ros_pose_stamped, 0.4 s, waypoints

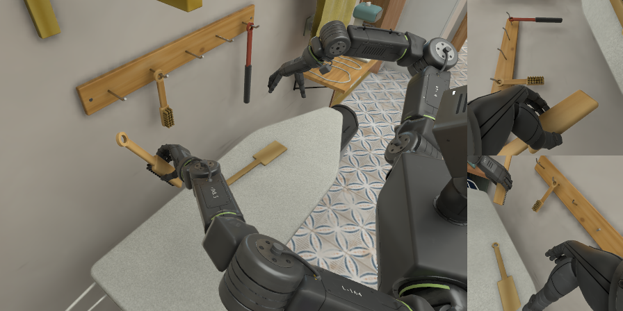R 406 -399 1185, 0 0 -100, 100 0 0, 81, tips 13 -10 103, 18 89 104, 3 90 105, -11 90 102, -24 88 86. L 666 -79 1106, 77 3 -64, -22 95 -22, 38, tips 14 -8 105, 17 -59 105, 4 -59 105, -11 -59 102, -23 -57 92. Camera 354 432 1744, 17 -68 -72, -96 -27 3
right_pose: {position: {x: 0.4056, y: -0.3990, z: 1.1852}, orientation: {x: -0.707, y: -0.707, z: 0.000, w: 0.001}}
right_gripper: {position: 0.0806}
right_thumb: {thumb_x: 0.0125, thumb_y: -0.0103, thumb_z: 0.1033}
right_index: {index_x: 0.0178, index_y: 0.0890, index_z: 0.1043}
right_middle: {middle_x: 0.0033, middle_y: 0.0896, middle_z: 0.1053}
right_ring: {ring_x: -0.0106, ring_y: 0.0899, ring_z: 0.1022}
right_little: {little_x: -0.0237, little_y: 0.0878, little_z: 0.0858}
left_pose: {position: {x: 0.6661, y: -0.0789, z: 1.1060}, orientation: {x: -0.151, y: 0.894, z: -0.054, w: 0.419}}
left_gripper: {position: 0.0382}
left_thumb: {thumb_x: 0.0138, thumb_y: -0.0079, thumb_z: 0.1045}
left_index: {index_x: 0.0174, index_y: -0.0589, index_z: 0.1053}
left_middle: {middle_x: 0.0036, middle_y: -0.0586, middle_z: 0.1046}
left_ring: {ring_x: -0.0106, ring_y: -0.0587, ring_z: 0.1017}
left_little: {little_x: -0.0234, little_y: -0.0572, little_z: 0.0919}

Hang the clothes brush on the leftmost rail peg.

right_pose: {position: {x: 0.4056, y: -0.3994, z: 1.1855}, orientation: {x: -0.707, y: -0.707, z: 0.000, w: 0.001}}
left_pose: {position: {x: 0.6709, y: -0.0894, z: 1.1257}, orientation: {x: 0.060, y: 0.877, z: -0.027, w: 0.476}}
left_gripper: {position: 0.0242}
left_thumb: {thumb_x: 0.0148, thumb_y: -0.0374, thumb_z: 0.0984}
left_index: {index_x: 0.0170, index_y: -0.0418, index_z: 0.1002}
left_middle: {middle_x: 0.0040, middle_y: -0.0498, middle_z: 0.1013}
left_ring: {ring_x: -0.0105, ring_y: -0.0576, ring_z: 0.1013}
left_little: {little_x: -0.0233, little_y: -0.0562, little_z: 0.0919}
